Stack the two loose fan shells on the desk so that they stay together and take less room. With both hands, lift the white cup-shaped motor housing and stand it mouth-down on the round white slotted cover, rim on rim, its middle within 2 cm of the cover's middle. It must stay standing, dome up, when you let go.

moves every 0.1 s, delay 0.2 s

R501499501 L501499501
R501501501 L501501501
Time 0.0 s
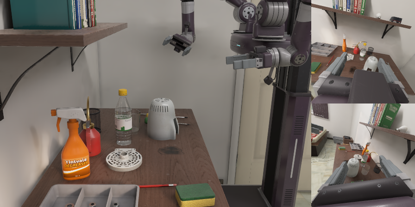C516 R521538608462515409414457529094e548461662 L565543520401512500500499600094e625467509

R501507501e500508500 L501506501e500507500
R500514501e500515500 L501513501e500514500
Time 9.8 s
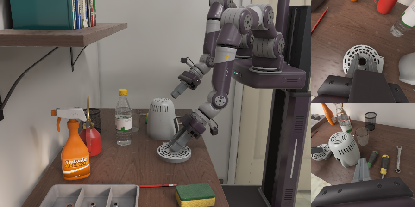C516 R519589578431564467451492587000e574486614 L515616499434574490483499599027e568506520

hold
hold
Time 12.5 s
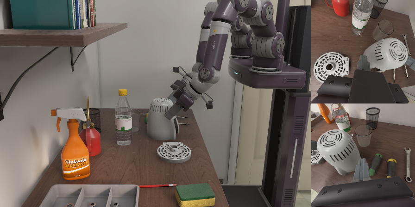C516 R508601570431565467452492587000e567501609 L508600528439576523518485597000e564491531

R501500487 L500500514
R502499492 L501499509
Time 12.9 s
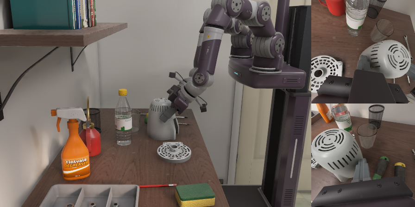C516 R506603565431565469453492588000e568504607 L506601532438576521517486598000e563491533

hold
R501492493 L502494505
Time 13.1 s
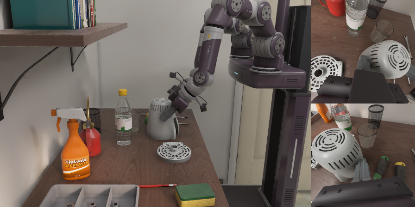C516 R506603565430565469453491588000e568504607 L506601532438576521517486598000e563491534

R502485490 L503486502
R503476481499497501500 L506479494502500500500
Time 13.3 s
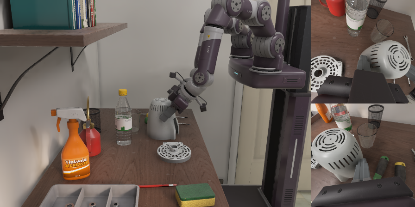C516 R507603565430565469453491588000e568504607 L506601532438576521516486598000e563491534

R505470472500496501500 L508476485503499500500
R506468459501495500500 L510476472503499500500
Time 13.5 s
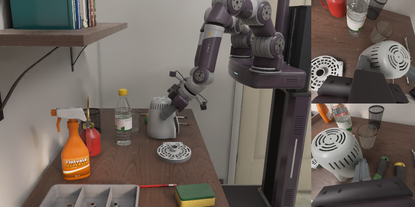C516 R507600564431565469453491588000e570501607 L506598531438576521516486598000e565487533

R508472449501494500500 L512480462504498499500
R509480444500493501500 L514487457504497499500
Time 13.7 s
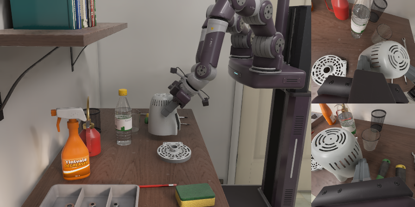C516 R508595558431566469451490587000e572498605 L508592525437575520514485598000e569484530

R510485442500493501500 L515493456504496500500
R510490441500493500500 L515497455503496500500
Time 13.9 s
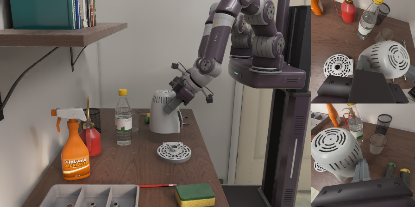C516 R509590548432566468449489585000e575500602 L511588515437575520511483598000e573483526

R511494442500492500500 L514501455503497499500
R510498447500492501500 L512506460503497499500
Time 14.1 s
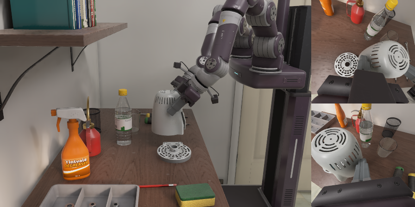C516 R510588537433567467446487583000e577505599 L514587504436575519507482598000e576484520

R510502456500494501500 L511510469503497500500
R509504468499495501500 L508510481
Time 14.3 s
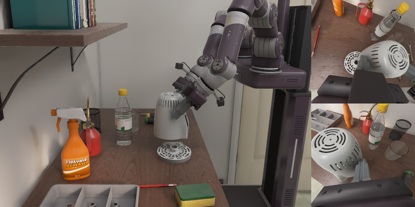C516 R512589526435568465443486581000e579513595 L516587493436575518505481598000e578487515

R506504478498495500500 L504509491502500500500
R504501487 L502506500
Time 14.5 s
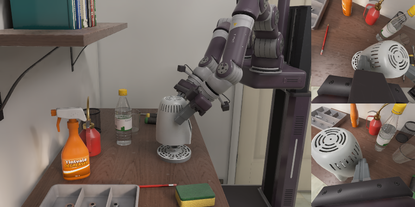C516 R513590518436568465441485579000e580520593 L518590485435574517502479598000e580491511

hold
hold
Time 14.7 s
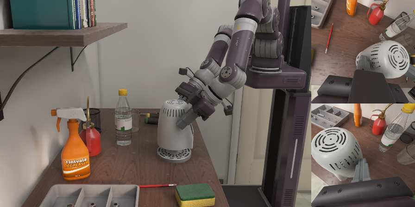C516 R514592515437569464440485578000e580524593 L519591483435574517501479598000e580492510

L501500507502501500500
hold
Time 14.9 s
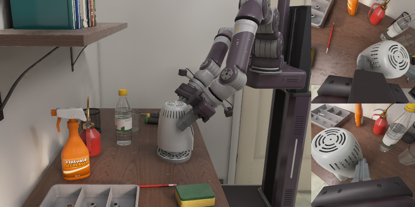C516 R513592515437569464439485578000e580524592 L519592482435575516501480598000e580492510

R504497496
R504498496 L500501508
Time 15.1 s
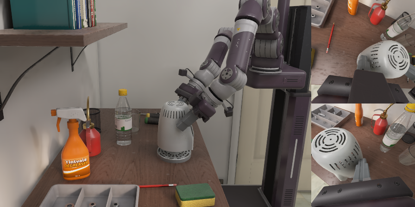C516 R513592515437568464439486578000e580524592 L519592482435575516500479598000e580492510

R503501496500498501500 L499506508503502500500
R502505496501498501500 L499513508505502500500
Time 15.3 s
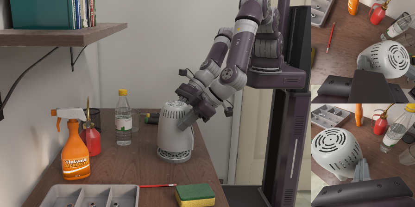C516 R514592515437568464439486578000e580524592 L519592482435575516500479598000e580493510

R502508496501498500500 L499515507505502500500
R503508497500498500500 L500514507504501500500
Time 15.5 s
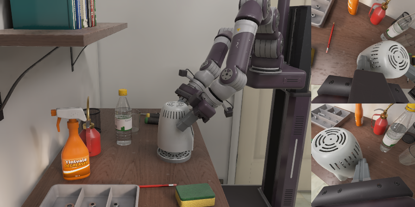C516 R513593515436569465440484578000e580528592 L519593482435574517501478598000e579495509

R503505498 L501510506503501500500
R503502498499498501500 L502506506
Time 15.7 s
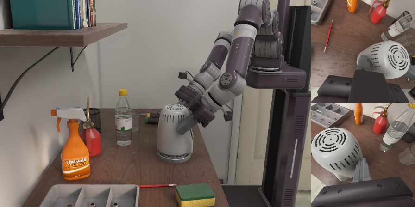C516 R513596515437570466440483578000e580531592 L519597482435574519501476597000e579498508

hold
hold
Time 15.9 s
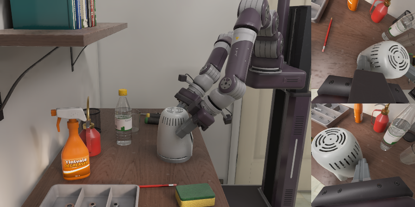C516 R513597515437570466439483578000e580532592 L519599482435574520501475597000e578499507

hold
R502498502 L501501501
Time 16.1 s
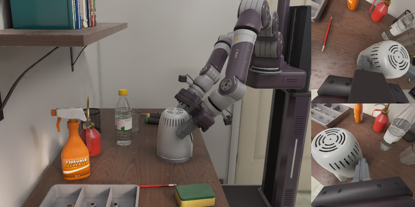C516 R513597515436569466439482578000e580533592 L519599482435574520501475597000e579499507

R502497507 L503501497
R503495512 L509501494500500499500
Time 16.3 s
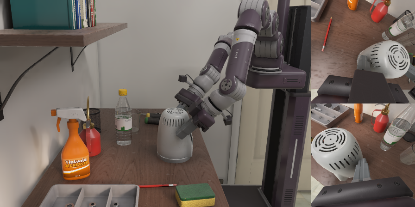C516 R513597515436569466439482577000e580531592 L519599482435574520501474597000e579500507

R506492517500499499500 L516501493498498498500
R511484525501500498500 L527503502496496496500
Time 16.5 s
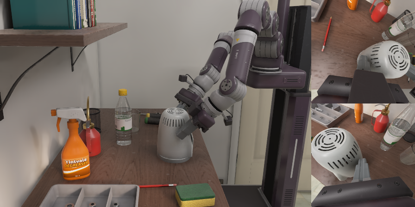C516 R513597517437569465439483577000e580525593 L520599481436574521501474596000e579500506

R516478533501500498500 L536508513495494495500
R520473539501500498500 L538513524493492494500
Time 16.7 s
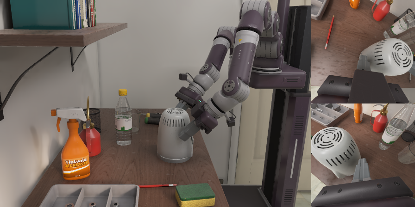C516 R515594522438570465438483577000e580516594 L525600480437576517498477597000e582498506

R521472543502500497500 L536518532493492493500
R520471545502501497500 L531523538493492492500
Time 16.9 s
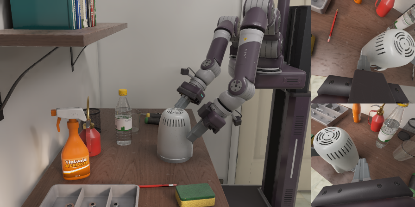C516 R518590527438570464437484576000e581503597 L531602483438578512493480598000e584494508

R518473544502501497500 L524526539493492492500
R515477539 L515525535494493493500
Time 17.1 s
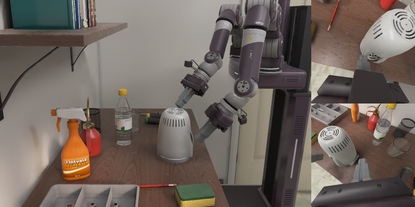C516 R524582538440572465437485576000e583491602 L540608493443582502484487598000e584493512

R512481533502501498500 L507522528495494494500
R508487524502501498500 L501517519496496496500
